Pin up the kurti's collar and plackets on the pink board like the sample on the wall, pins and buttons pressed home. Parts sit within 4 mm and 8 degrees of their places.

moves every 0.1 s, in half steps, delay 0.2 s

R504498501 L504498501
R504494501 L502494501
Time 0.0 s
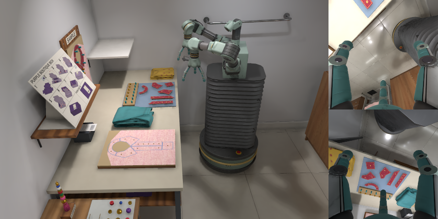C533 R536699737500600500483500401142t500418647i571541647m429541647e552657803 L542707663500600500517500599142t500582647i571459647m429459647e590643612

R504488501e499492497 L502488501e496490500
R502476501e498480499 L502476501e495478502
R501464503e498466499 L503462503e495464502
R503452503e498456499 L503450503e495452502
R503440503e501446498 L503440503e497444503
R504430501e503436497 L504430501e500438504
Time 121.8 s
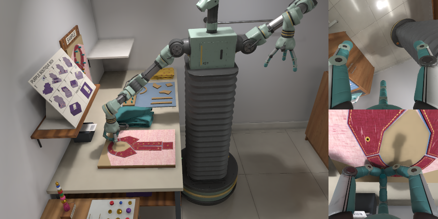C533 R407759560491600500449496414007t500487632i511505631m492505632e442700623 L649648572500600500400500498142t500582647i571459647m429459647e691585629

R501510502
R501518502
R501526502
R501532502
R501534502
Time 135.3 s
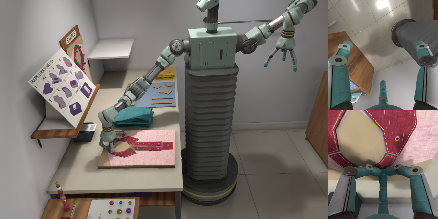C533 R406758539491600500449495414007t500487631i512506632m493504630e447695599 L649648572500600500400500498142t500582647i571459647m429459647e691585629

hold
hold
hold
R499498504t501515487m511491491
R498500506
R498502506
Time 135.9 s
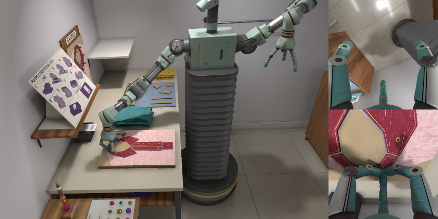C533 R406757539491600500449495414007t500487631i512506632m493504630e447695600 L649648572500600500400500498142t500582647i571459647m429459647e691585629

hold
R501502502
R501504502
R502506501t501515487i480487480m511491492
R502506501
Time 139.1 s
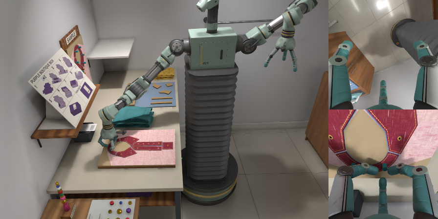C533 R406754541491600500449495414024t500479632i517510632m483509632e446695603 L649648572500600500400500498142t500582647i571459647m429459647e691585629

R515432654500500506500e460492663
R517440667500500506500e470486672
R519450674502500507500e486486673
R520466678502500507500e508496671
R520478680502500507500e530506666
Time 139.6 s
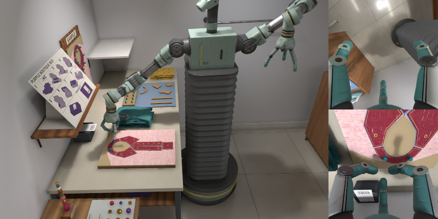C533 R408741565487599499449492414026t500478633i518510632m482510632e438696631 L649648572500600500400500498142t500582647i571459647m429459647e691585629

R519488682502500507500e552514662
R517494683502500509500e572518656
R517496683502502509500e589522648
R517498683502502509500e604524638
R519498684502502509500e616524626
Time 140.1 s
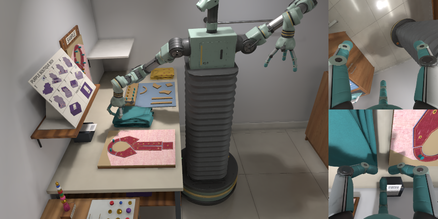C533 R412737603481598499450490414026t500478633i518510632m482510632e448699670 L649648572500600500400500498142t500582647i571459647m429459647e691585629

R519498684502500507500e628524613
R519498682502500507500e636524599
R519498682502500509500e639520583
R521498683502500509500e641518569
R522498681502500509500e638514556
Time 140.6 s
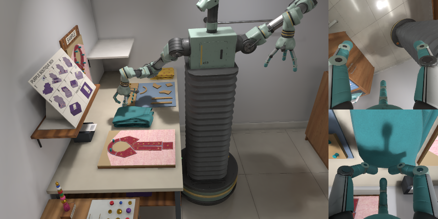C533 R415737635476597499451487414026t500478633i518510632m482511632e467703689 L649648572500600500400500498142t500582647i571459647m429459647e691585628

R524502681502500509500e629510543
R524506681502500509500e620508530
R524514679502500509500e611508519
R522520679502500509500e597506511
R523530677502500509500e582506503
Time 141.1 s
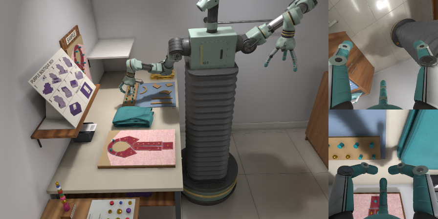C533 R419737674470596500451485414026t500478633i518510632m482511632e498706701 L650648572500600500400500498142t500582647i571459647m429459647e691585629

R523540675502500509500e567506498
R523548669502500509500e551506496
R521554660e534506497
R519560638502500507500e518506495
R514564612e507510491
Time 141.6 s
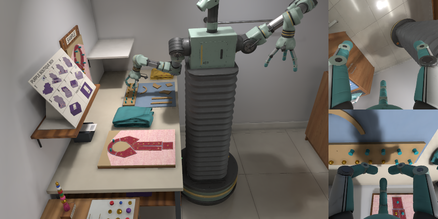C533 R424744709465594500452482414026t500478633i518510632m482511632e512707702 L650648572500600500400500498142t500582647i571459647m429459647e691585628

R510564576501500504500
R505558543
R501540517
hold
hold
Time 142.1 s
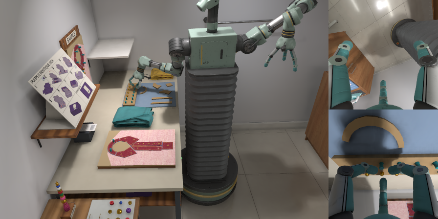C533 R426756727463593500453481414026t500478633i518510632m482511632e512709700 L650648572500600500400500498142t500582647i571459647m429459647e691585629

hold
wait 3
R498500499
R496502499
hold
R496500499
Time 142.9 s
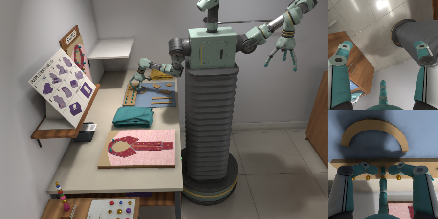C533 R426758727462593500453481414026t500478633i518510632m482511632e512709699 L650648572500600500400500498142t500582647i571459647m429459647e691585629

hold
hold
R488508499
R477516500
R475522499
R484522499t500505500i496498500m503498500
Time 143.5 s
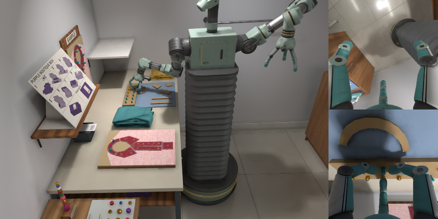C533 R425759727462593500453481414026t500478633i518510632m482511632e511709699 L650648572500600500400500498142t500582647i571459647m429459647e691585629

R492516500t500506500m504497500
Rt500503498i497498498m503498498
Rt500502500i497499500m502499500
Rt500503501i496498501m504498501
Ri497498501m503498501
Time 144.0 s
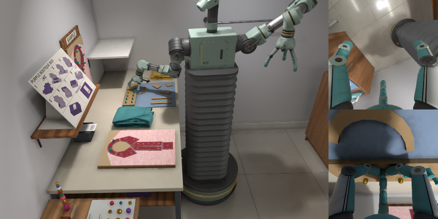C533 R422762727462593500453481414017t500483632i514508632m486508631e508710698 L650648572500600500400500498142t500582647i571459647m429459647e691585629

Rt500504500i496498500m504498500
Rt500500499i499499499m501499499
Rt500502498i497498497m503498497
Rt500503497i495496495m505497495
R500498500t500503498i496498497m504498497
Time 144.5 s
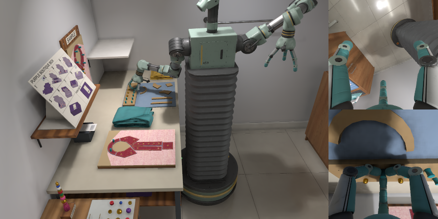C533 R422762727462593500453481414011t500486632i511507633m488507632e508710698 L650648572500600500400500498142t500582647i571459647m429459647e691585629

R500492500m503499499
R500484500m502499499
R500476500501500504500e509500498
R500472500502500509500
R500476500
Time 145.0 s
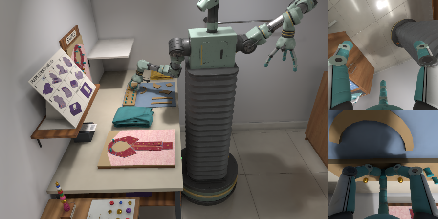C533 R423761727462593500453481414010t500486632i511507632m489506631e509710699 L650648572500600500400500498142t500582647i571459647m429459647e691585629

R500486500500500506500
hold
hold
hold
R500480494t500505497i493494495m506497497
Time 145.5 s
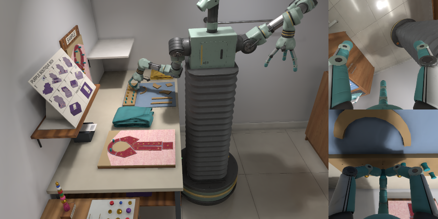C533 R423758727458591501454479414010t500486632i511507632m489506631e510710698 L650648572500600500400500498142t500582647i571459647m429459647e691585628

R499460483t500509494i488492490m511494492
R495442457501500498500t500510494i487491489m512493492
R492436427499500496500t500510493m510494493e500494508
R487436392500500494500m509494494e491498502
R486440365498500491500e480502498
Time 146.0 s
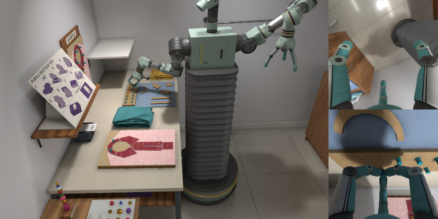C533 R422752724459591501453479414008t500487632i511506632m491505630e511709700 L650648572500600500400500498142t500582647i571459647m429459647e691585628

R483446348499500489500t500511491i485490486m511493492e469500500
R483452339499500489500t500513490i483489484m512492490e454498500
R484460335499500489500t500514489i481488482m514491489e440496498
R483466333499500489500e427494494
R483476333499500489500e413494490
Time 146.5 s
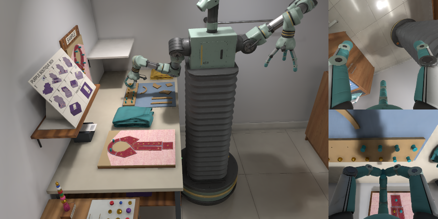C533 R420741696464593501452482414008t500487631i511506632m491505630e508709700 L650648572500600500400500498142t500582647i571459647m429459647e691585629

R483484331499500489500e401492484
R483490331499500489500t500513490i483488484m512492491e393492476
R486494330499500489500i482488483e383488467
R488496330499500489500i483488483e377484457
R490498329499500489500t500511492i486490487m509494494e372480445
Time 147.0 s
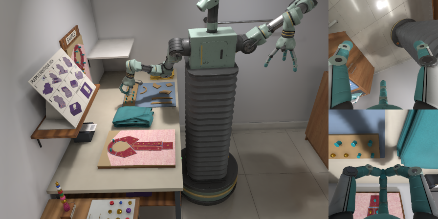C533 R417737663471596501451485414007t500487632i511506632m491505630e491708697 L650648572500600500400500498142t500582647i571459647m429459647e691585629

R496498331499500489500t500510493i487490488m508495496e370474436
R504498331499500489500e372470424
R512498331499502489500t500510492e377468413
R518496333498502491500t500512491i485489485m510493493e383468400
R520496333498502491500t500513489i483488483m511492491e390466388
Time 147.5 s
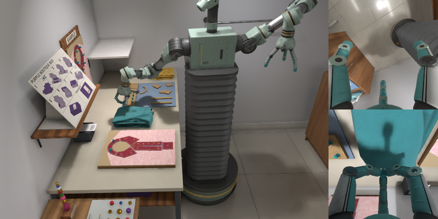C533 R416737629477597500451489414008t500487632i511506632m491505630e466704687 L649648572500600500400500498142t500582647i571459647m429459647e691585629

R522496334498500491500t500515488i481487481m513491489e400468376
R522498334499500489500m513491490e413470365
R523502336499500489500e433478356
R521522344499500489500e462498356
R520544356498500491500e495524363
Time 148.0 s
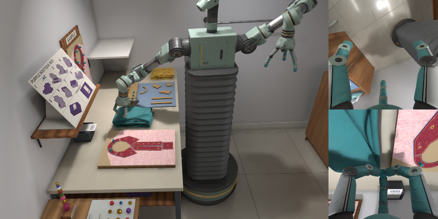C533 R420738595484599501449492414007t500487632i511506632m492505630e444697664 L649648572500600500400500498142t500582647i571459647m429459647e691585629

R517568380498500491500e523546382
R514578406498498493500e542558404
R511576439e548556434
R508566465497498497500e545548459
R506548485
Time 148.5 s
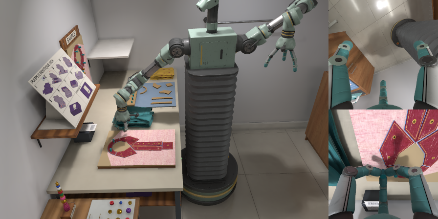C533 R423750568490600501449496414007t500487632i511506632m492505630e443703636 L649648572500600500400500498142t500582647i571459647m429459647e691585629

R503532497498500499500t500514489i483487483m510492493
R502518501t500511492i487489487m506495497
hold
R501504502
R501500502
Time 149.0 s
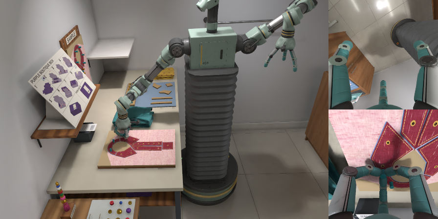C533 R424757566491600500449495414008t500487632i511506632m491505631e448707633 L649648572500600500400500498142t500582647i571459647m429459647e691585629

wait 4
R501496502
R503496503
hold
Rt501511491i486489486m505496497
R501496502
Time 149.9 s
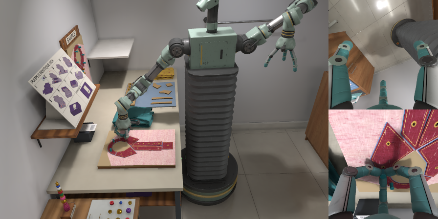C533 R424757567491600500449495414008t500487632i511506632m491505631e448708634 L649648572500600500400500498142t500582647i571459647m429459647e691585629

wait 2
R499500502
R498504501
R498506501
R499508502
R499508502m504496498
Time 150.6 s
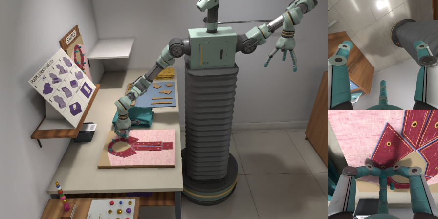C533 R424758567491600500449495414008t500487632i511506632m491505631e448708634 L649648572500600500400500498142t500582647i571459647m429459647e691585629

R501508502
hold
Rt501512490i485488485m506495498
Rt501514489i484487483m508494496
Rt501515487i482486480m510493493
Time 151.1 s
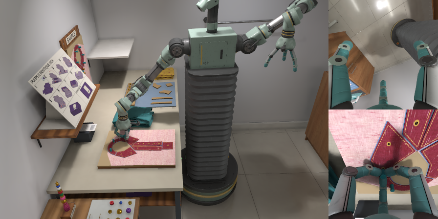C533 R424759567491600500449495414008t500487631i511506632m491505631e449708634 L649648572500600500400500498142t500582647i571459647m429459647e691585629

Rt501516487i481485479m511493492
Rm511493493
R499504502t501515487
R499514502
R499522502
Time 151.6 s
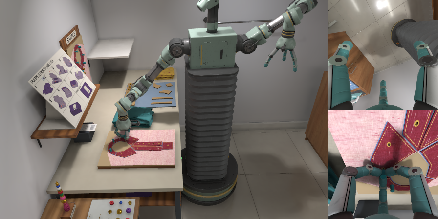C533 R424759567491600500449495414007t500487631i511506631m491505631e449708634 L649648572500600500400500498142t500582647i571459647m429459647e691585629

R499530502
R501532502
R501534502t501515488i482485480
R499530502t500514491i481489484m517491484
hold
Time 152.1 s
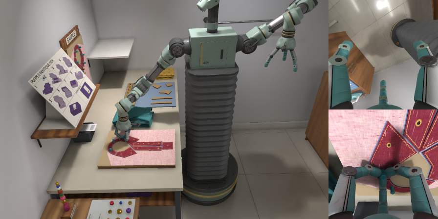C533 R424762566490600500449495414008t500487630i511506631m491504631e450709633 L650648572500600500400500498142t500582647i571459647m429459647e691585629

hold
hold
R501514504
R501502504t500511494i485492489m513493489
R501496502t500504498i494497497m505497497e502502501
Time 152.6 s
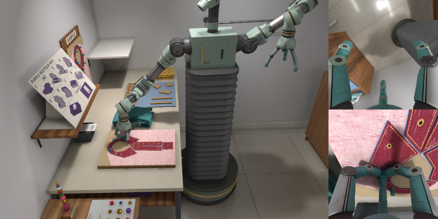C533 R424762566490600499449494414008t500486630i511506630m491504630e450709633 L650648572500600500400500498142t500582647i571459647m429459647e691584628

R501492502t500499500i501500500m499500500e502502499
R501490502t500498500i502501500m498501500
R501484502t500497499i503502500m497502500
R501470504t500496499i503502500m497502500
R501454504t500495501i505503501m493505501
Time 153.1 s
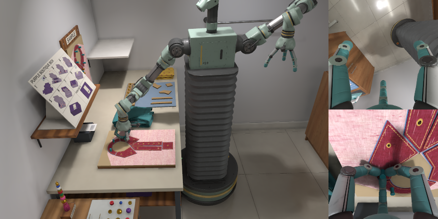C533 R424761566491600500449495414012t500484630i513507630m489505630e450709633 L649648572500600500400500498142t500582647i571459647m429459647e691585629

R499438510t500497502m494505502
R498428520499500502500t500498502i503502501
R496414543501500504500i502502501e457454542
R493408569500500506500t500499501e452444567
R490412603500500506500e462444599
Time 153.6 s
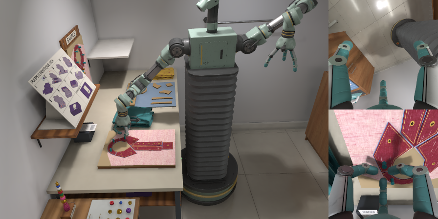C533 R423752568490600500449495414025t500479632i517510632m482510632e446706635 L649648572500600500400500498142t500582647i571459647m429459647e691585629

R488426632500500506500e480454623
R486450654500500508500e513478639
R484472666502500509500e543500643
R483488672502500509500e570518640
R482496674502500509500e589524633
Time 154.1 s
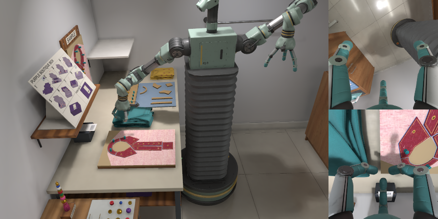C533 R421737593485599499450491414026t500478633i518511632m482510632e443697661 L649648572500600500400500498142t500582647i571459647m429459647e691585629

R483498676501500511500e604528623
R485498677503502511500e615530609
R489498678503502511500e623532595
R494498677503500511500e627530580
R502498677502500509500e632530569
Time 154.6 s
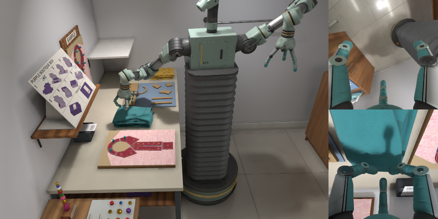C533 R417737624479598499450489414026t500478633i518511632m482510632e458702681 L649648572500600500400500498142t500582647i571459647m429459647e691585629

R511498676502500509500e633526558
R517500675502500509500e633522546
R521502674501500511500e627518536
R523508675501500511500e622516524
R524514673501500511500e613516513
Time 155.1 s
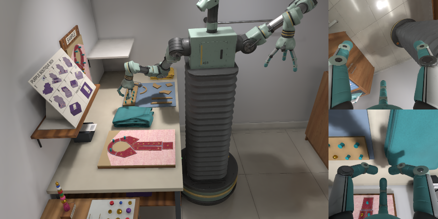C533 R418737662473596500451486414026t500478633i518511632m482510632e489708696 L649648572500600500400500498142t500582647i571459647m429459647e691585628

R525528669501500511500e599516501
R524540667502500509500e587516493
R523552660502500509500e572516489
R522560652502500509500e556514487
R520566626502500509500e540516484
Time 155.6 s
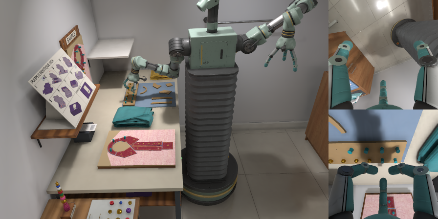C533 R423742695467594499452482414026t500478633i518511632m482510632e508711697 L650648572500600500400500498142t500582647i571459647m429459647e691585629

R515570600502500507500e526516480
R509566563e514518479
R504558537e506516479
R501538517
R500520506502500501500
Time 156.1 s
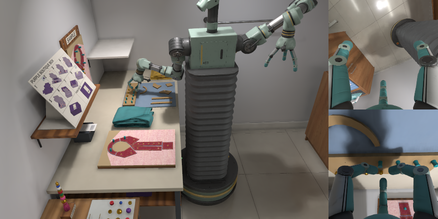C533 R426755714463593500453481414026t500478633i518511632m482510632e513714694 L650648572500600500400500498142t500582647i571459647m429459647e691585629

hold
hold
hold
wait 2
R496500499
R497502497
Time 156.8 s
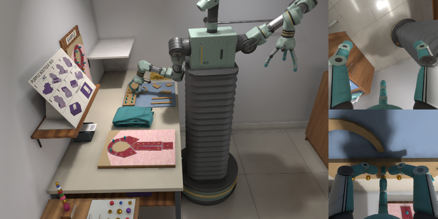C533 R426758715462593500453481414026t500478633i518511632m482510632e513715693 L650648572500600500400500498142t500582647i571459647m429459647e691585628

hold
hold
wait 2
R487508501
R479516500
R477522500
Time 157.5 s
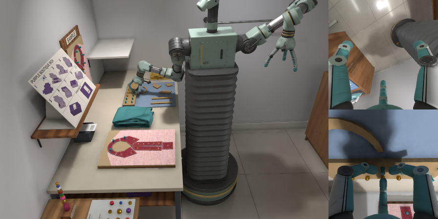C533 R425758714462593501453481414026t500478633i518511632m482510632e513715693 L650648572500600500400500498142t500582647i571459647m429459647e691585628

R483522501t500505500i497498500m503498500
Rt500508500i493496500m506496500
Rt500502499i497498499m503499499
R500502500t500502500i498499500m502499500
Rt500503501i496498501m504498501
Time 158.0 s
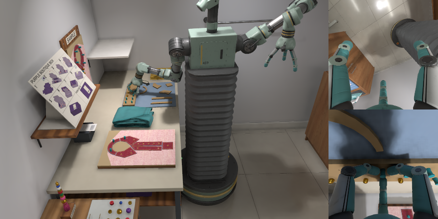C533 R422762715462593500453481414017t500484632i514508632m486508632e510715692 L649648572500600500400500498142t500582647i571459647m429459647e691585629

Rt500503501i497498501m503498501
Rt500504500i496498500m504498500
Rt500501499i499499498m502499498
Rt500503497i496497496m504497496
Rt500504496i494496494m506496494
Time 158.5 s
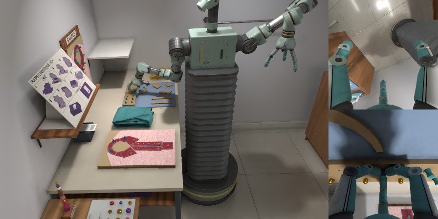C533 R423762715462593501453481414011t500487633i511507633m489507633e510715692 L650648572500600500400500498142t500582647i571459647m429459647e691585628

Rt500503498i495497497m504497497
R498492499i496497498m503499499
R498484499m502499499
R500476500500500506500
R502472501500500508500t500503498
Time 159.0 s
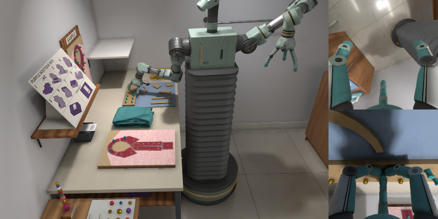C533 R423762714463593500453481414010t500486632i511507632m489506632e510715692 L650648572500600500400500498142t500582647i571459647m429459647e691585628

R502476501499500510500
hold
R499494502
hold
hold
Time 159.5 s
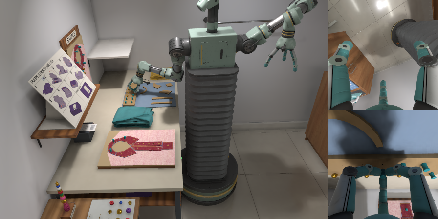C533 R423758714458591500454479414010t500486632i511506632m489506631e513715692 L650648572500600500400500498142t500582647i571459647m429459647e691585629

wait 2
R498478493t500506496i493495494m506496496e498500501
R496456484501500498500t500509494i488492490m511494492e496494507
R494436457t500510493i487492489m511493492e490492512
R490428426500500494500e484490512
R485428390500500492500t500510493i487492489m509494494e472492511
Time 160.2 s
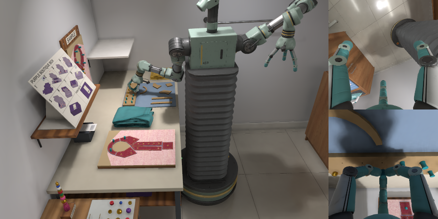C533 R423755714458591500454479414008t500487632i511506632m491505630e512715693 L650648572500600500400500498142t500582647i571459647m429459647e691585629

R481430362499500489500e454492508
R478440342499500489500t500512491i485490486m511493492e439492503
R478450334499500489500t500513490i483489484m513492490e425490502
R478464329499500489500t500515489i481488482m515491488e410492493
R476476327499500489500e398490486
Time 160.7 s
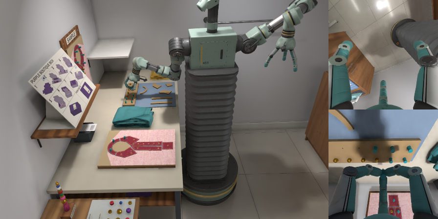C533 R420742693463593500452481414008t500487632i511506632m491505630e507713694 L650648572500600500400500498142t500582647i571459647m429459647e691585629

R477486325499500489500m514491489e389490475
R479492324499500489500e381486466
R484496323499500487500e375480458
R488496322499500489500t500513490i483488484m512492491e362458465
R498498325499500489500t500512490i484489484m511493492e358450458
